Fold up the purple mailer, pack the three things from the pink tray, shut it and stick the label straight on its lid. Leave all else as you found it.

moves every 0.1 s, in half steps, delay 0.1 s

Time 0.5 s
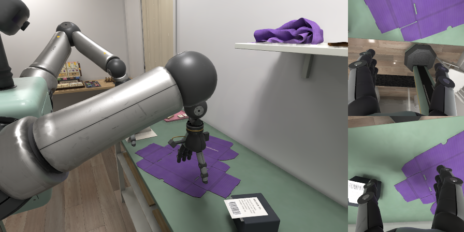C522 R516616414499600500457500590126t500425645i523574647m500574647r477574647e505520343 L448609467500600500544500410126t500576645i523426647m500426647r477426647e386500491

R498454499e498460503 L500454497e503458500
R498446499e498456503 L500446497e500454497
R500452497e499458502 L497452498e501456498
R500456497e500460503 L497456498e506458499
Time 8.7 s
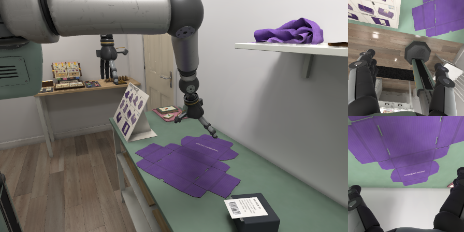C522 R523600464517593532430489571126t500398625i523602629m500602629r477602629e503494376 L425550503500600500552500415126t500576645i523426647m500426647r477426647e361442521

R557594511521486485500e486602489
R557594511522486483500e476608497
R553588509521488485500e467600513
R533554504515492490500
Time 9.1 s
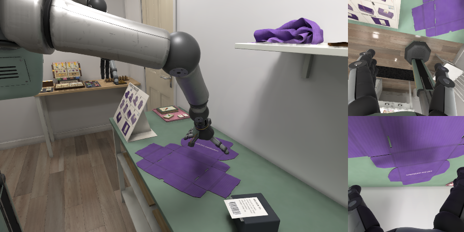C522 R538624467524584549421487560126t500398625i523602629m500602629r477602629e500516374 L425550503500600500552500415126t500576645i523426647m500426647r477426647e361442521

R511514502
hold
hold
hold
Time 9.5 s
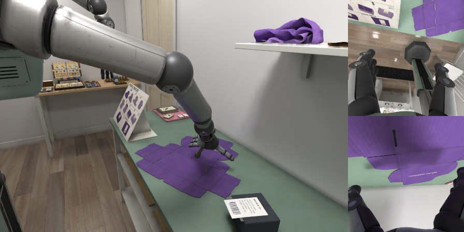C522 R543631468525579555419487557126t500398625i523602629m500602629r477602629e498523375 L425550503500600500552500415126t500576645i523426647m500426647r477426647e361442521

hold
hold
R497496498
hold
hold
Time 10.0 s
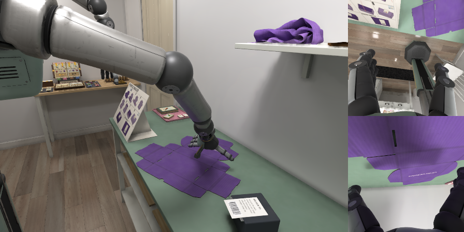C522 R542631468525579555419487557126t500398625i523602629m500602629r477602629e498523375 L425550503500600500552500415126t500576645i523426647m500426647r477426647e361442521

hold
Re496512500
R498498499e492524490
Re490532485
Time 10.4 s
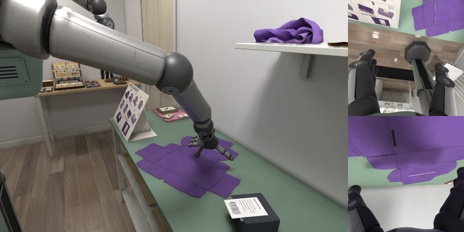C522 R542630468525579555419487557126t500398625i523602629m500602629r477602629e498524375 L425550503500600500552500415126t500576645i523426647m500426647r477426647e361442521

Re489534484
Re487536487
Re486534489
R498498499e484534492
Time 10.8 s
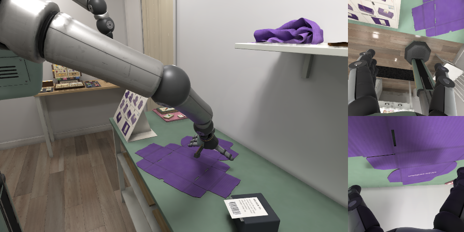C522 R542630468525579555419487557126t500398625i523602629m500602629r477602629e496531370 L425550503500600500552500415126t500576645i523426647m500426647r477426647e361442521

Re483534494
Re480534495
R498496499e478534498
Re477532500
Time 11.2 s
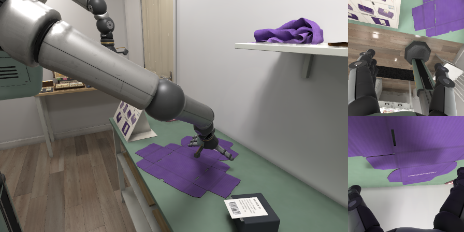C522 R542630468525579555419486557126t500398625i523602629m500602629r477602629e492538367 L425550503500600500552500415126t500576645i523426647m500426647r477426647e361442521

Re477532503
R498498499501500498500e476532504
Re475530506
R498496499e476528509
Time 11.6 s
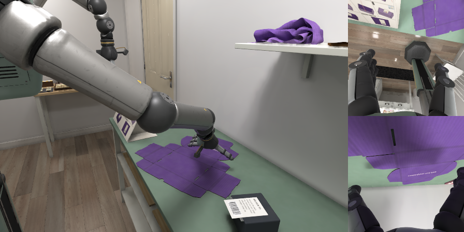C522 R542630468526579555419487557126t500398625i523602629m500602629r477602629e488545366 L425550503500600500552500415126t500576645i523426647m500426647r477426647e361442521

Re474528512
Re471528513
R499498497e472526516
Re471524517
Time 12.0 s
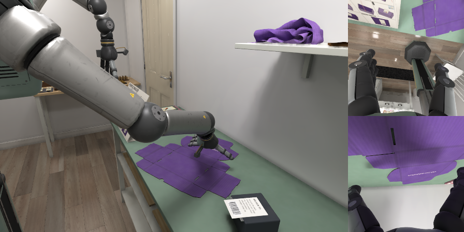C522 R542630468526579555419487557126t500398625i523602629m500602629r477602629e482552367 L425550503500600500552500415126t500576645i523426647m500426647r477426647e361442521

R498496499e471524517
Re470522519
Re470520522
Re468518525
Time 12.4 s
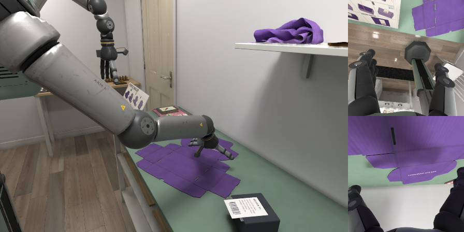C522 R542630468525579555419486557126t500398625i523602629m500602629r477602629e475558369 L425550503500600500552500415126t500576645i523426647m500426647r477426647e361442521

Re468516525
R501496498e469512528
Re470510531
R499498497498500499500
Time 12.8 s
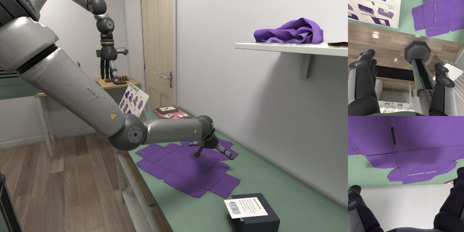C522 R542630468525579556419486557126t500398625i523602629m500602629r477602629e467562374 L425550503500600500552500415126t500576645i523426647m500426647r477426647e361442521

Re494502510
hold
hold
R499496497
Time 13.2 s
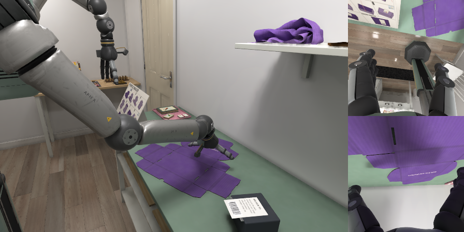C522 R542631468526580555419487557126t500398625i523602629m500602629r477602629e464563377 L425550503500600500552500415126t500576645i523426647m500426647r477426647e361442521

hold
hold
L500500500499496497500
L505500503499490495500
L509500505498486492500
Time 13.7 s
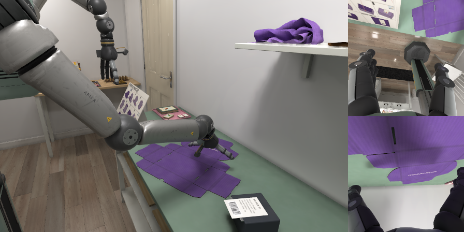C522 R542630468526580555419487557126t500398625i523602629m500602629r477602629e464563376 L425550503501600500553499415126t500576645i523426647m500426647r477426647e361442521

L510502506498482487500
L513502510498478485500
L514502511494474482500
L518502516494468480500
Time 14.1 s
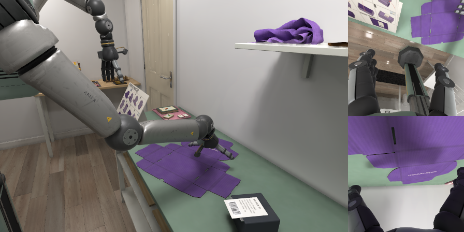C522 R542630468526580555419487557126t500398625i523602629m500602629r477602629e464563376 L428551505512599499566491425126t500576645i523426647m500426647r477426647e356446524

L520502517492464479500
L524502519491458476500e461534514
L524502522488454474500e455540513
L526500523484450472500
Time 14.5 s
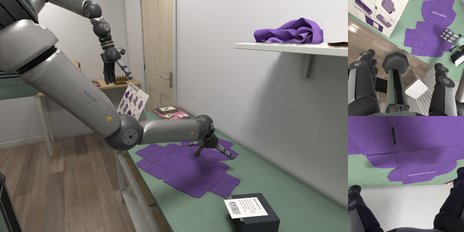C522 R542630468526580555419487557126t500398625i523602629m500602629r477602629e464563376 L434552510529596498582474449126t500576645i523426647m500426647r477426647e347454527

L527500525483448471500
L526500527479444469500
L526498527476440467500
L525498529471438466500e450572502
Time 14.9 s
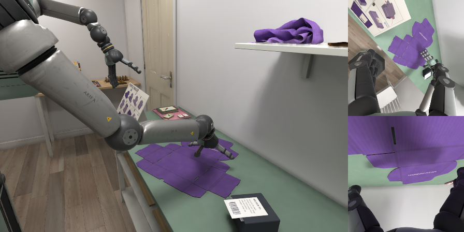C522 R542630468526580555419487557126t500398625i523602629m500602629r477602629e464563376 L440552517551586500586450490126t500576645i523426647m500426647r477426647e334468530

L524498531469436467500e456576499
L522500530465434465500e456590495
L518502528461432465500
L516502528456432464500
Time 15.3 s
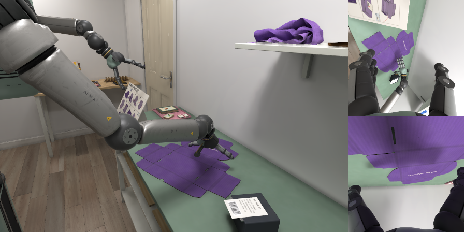C522 R542630468526580555419487557126t500398625i523602629m500602629r477602629e464563377 L446553524569571510561434544126t500576645i523426647m500426647r477426647e324486530

L512504526455434463500e471604478
L509508524450434463500e475612471
L507508519448434462500e483608466
L505512515447436463500e495604462
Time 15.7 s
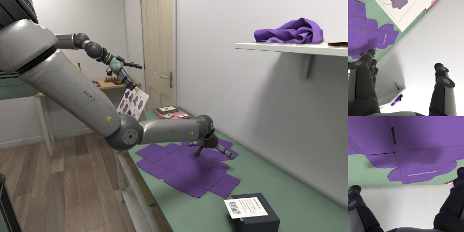C522 R542630468526580555419487557126t500398625i523602629m500602629r477602629e464563377 L449554531579557524510449586126t500576645i523426647m500426647r477426647e317509525

L507514511445436464500e502604462
L506514509445438464500e513602456
L507516504445440464500e518600450
L507516500445444464500e525596447
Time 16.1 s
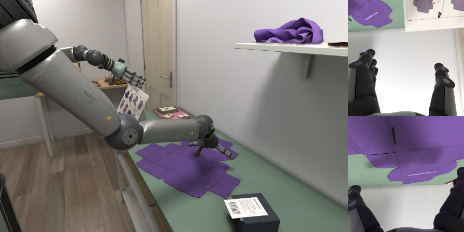C522 R542630468526580555419487557126t500398625i523602629m500602629r477602629e464563377 L451557534578549538463487592126t500576645i523426647m500426647r477426647e317531516

L509516494445446467500
L510516487447448468500
L512516484450452470500
L512516479451456473500e547566449
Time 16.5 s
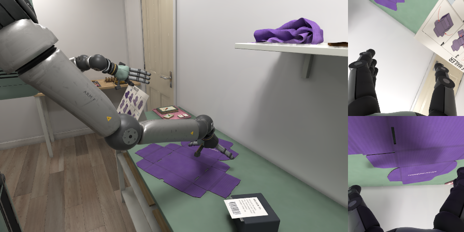C522 R542630468526580555419487557126t500398625i523602629m500602629r477602629e464563377 L453562533571549550430541559126t500576645i523426647m500426647r477426647e323551504

L514514473452460475500e551558451
L517514468453462476500
L518512466457466479500
L517510464459468482500
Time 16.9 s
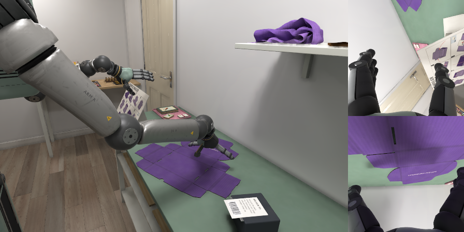C522 R542630468526580555419487557126t500398625i523602629m500602629r477602629e464563377 L457566527565555552429568517126t500576645i523426647m500426647r477426647e333564493

L516508463463472484500
L516506463466476486500
L515504464471478487500
L512502468476482490500
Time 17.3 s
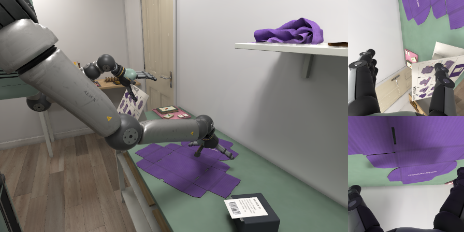C522 R542630468526580555419487557126t500398625i523602629m500602629r477602629e464563377 L461568519562562548437576482126t500576645i523426647m500426647r477426647e344573482

L511502474479486492500
L509500477483488494500
L505500480486492496500e529514471
L505498484490496497500
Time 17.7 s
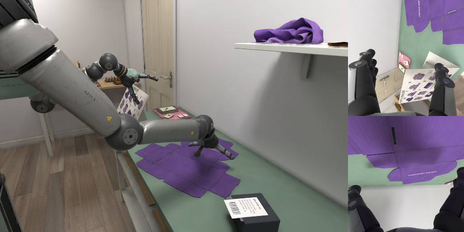C522 R542630468526580555419487557126t500398625i523602629m500602629r477602629e464563377 L463568514560566545444575464126t500576645i523426647m500426647r477426647e349574481

hold
L499498497498498499500
hold
hold
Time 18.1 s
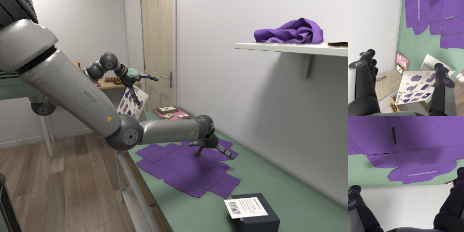C522 R542630468526580555419487557126t500398625i523602629m500602629r477602629e464563377 L464568512560567544446574460126t500576645i523426647m500426647r477426647e351576477

hold
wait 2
L496496495
hold
hold
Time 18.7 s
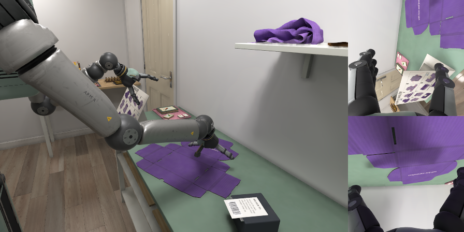C522 R542630468526580555419487557126t500398625i523602629m500602629r477602629e464563377 L464568512560567544446574460126t500576645i523426647m500426647r477426647e351576477

hold
L531508519496496507500t500497500i500503500m500503500r500503500
L562522537490492513500t500494500i500506500m500506500r500506500
L560548532487492513500t500491500i500509500m500509500r500509500
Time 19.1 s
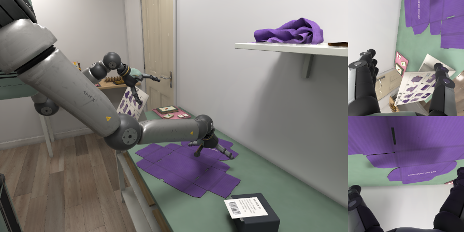C522 R542630468526580555419487557126t500398625i523602629m500602629r477602629e464563377 L466569514558569544445573459126t500575645i523427647m500427647r477427647e356576477

L542572519487492513500t500490500i500510500m500509500r500509500
L529578513488492512500t500490500i500510500m500510500r500510500
L525578513488492512500t500492500i500510500m500510500r500510500
L526580511487490513500t500494500i500510500m500511500r500511500
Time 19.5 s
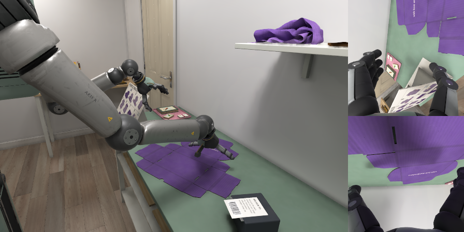C522 R542630468526580555419487557126t500398625i523602629m500602629r477602629e464563377 L478586520547579539441561447104t500562645i523441647m500440647r477440647e368575478

L529580513487490513500t500494500i500511500m500511500r500511500
L530580511488492512500t500493500i500511500m500511500r500511500
L530580511488492512500t500493499i500511500m500511500r500511500
L529578510487492513500t500492499i500510500m500510500r500510500
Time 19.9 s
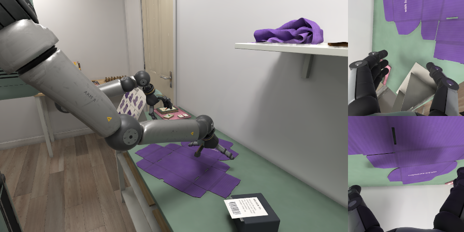C522 R542630468526580555419487557126t500398625i523602629m500602629r477602629e464563377 L484602523537586535439551439086t500556646i523452647m500452647r477452647e377573479

L527576509487492513500t500491500i500505500m500505500r500505500
L527576509488492512500t500490500i500503500m500503500r500503500
L525570508489492510500t500490500i500502500m500502500r500502500
L517542503493494508500t500496500i500505500m500505500r500505500
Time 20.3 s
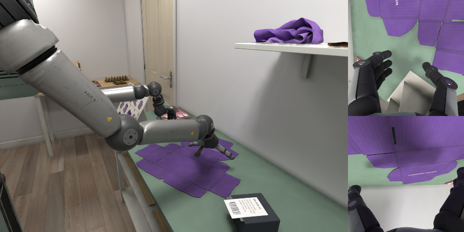C522 R542630468526580555419487557126t500398625i523602629m500602629r477602629e464563376 L491622525524593528439537430067t500546645i523461647m500461647r477461647e389570479

L503512499t500501500i500501500m500501500r500501500
Lt500499500
Lt500497500
hold
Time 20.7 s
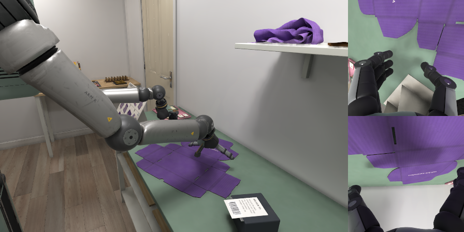C522 R542630468526580555419487557126t500398625i523602629m500602629r477602629e464563376 L492626526521594526440534428063t500543645i523463647m500463647r477463647e394567479

hold
L500500500
L501498503
hold
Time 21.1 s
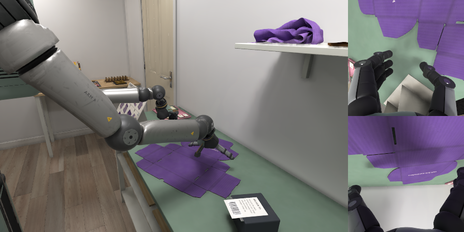C522 R542630468526580555419487557126t500398625i523602629m500602629r477602629e464563376 L492626526521594526440534428060t500540645i523462647m500462647r477462647e394567479

hold
hold
R500528500505502496500 L496528495
R503558502510502492500 L495556492
R506570501512502491500 L495568490
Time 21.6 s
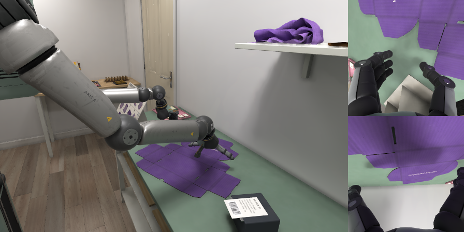C522 R542633468527578556419487557126t500398625i523602629m500602629r477602629e464563377 L492628526522594526440534428060t500540645i523462647m500462647r477462647e394567479

R508564502510504492500 L496562491
R501546498506504494500 L495546492
R496524495501500498500 L494526494
R490508489495498504500 L491510492
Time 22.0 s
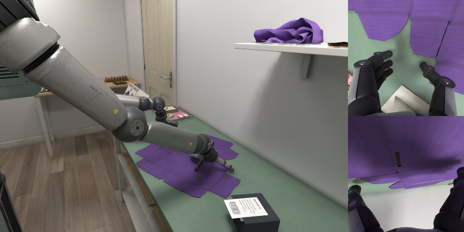C522 R544647469532573560419488558126t500398625i523602629m500602629r477602629e468559381 L492642524521594526440534428060t500540645i523462647m500462647r477462647e395567478

R486500485489498510500 L487508487
R477500477486500512500 L482506484500504500500t500503500
R467498470488502512500 L476504481500506500500
R456498464489506510500 L470504480500508500500t500507501
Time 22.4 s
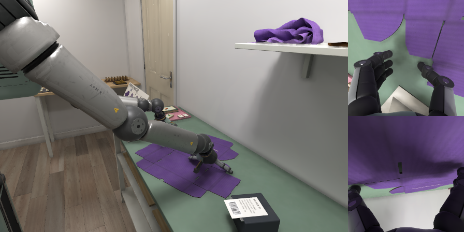C522 R541648466527579556419487558126t500397625i523602629m500602629r477602629e467559380 L490642522522594526439534429055t500535644i523462647m500462647r477462647e393568477

R448498459492508509500e448544462 L468504476500510500500t500508501
R443498456492508509500e445540464 L466502475500512500500t500509501
R443498456491510511500e450534467 L466504475500512500500t500510501
R442498458490512513500 L467504478502512501500
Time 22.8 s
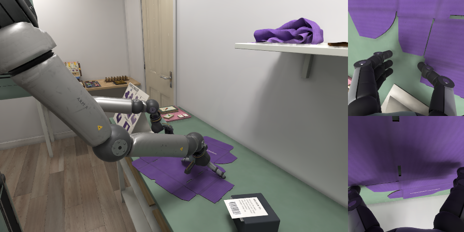C522 R533648459525583549422487562126t500397624i523602629m500602629r477602629e456569371 L486642518524594524435534432055t500535644i523462647m500462647r477462647e385572475

R442498458490512513500t500501501 L469504479502514501500t500509501
R440498457490510513500 L469506479500516500500t500510501
R440498457490510513500 L468506476500514500500e465508495
R443498459490512513500 L468506476500514500500e467508496
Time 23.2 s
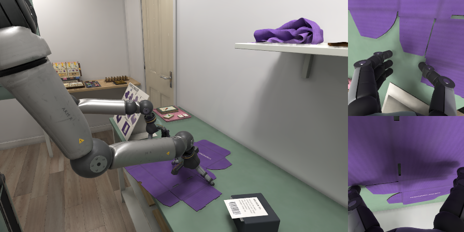C522 R520648449521589540429486569126t500397625i523602629m500602629r477602629e445575363 L480642514526594522428535439057t500538645i523462647m500462647r477462647e377575473

R446498462492512514500t500501500 L470506477499514502500t500510501
R450498467493510512500 L471506478499512502500
R455500470494508510500 L475506480502510501500t500510500
R464500474495506509500 L480506483502508501500t500510500
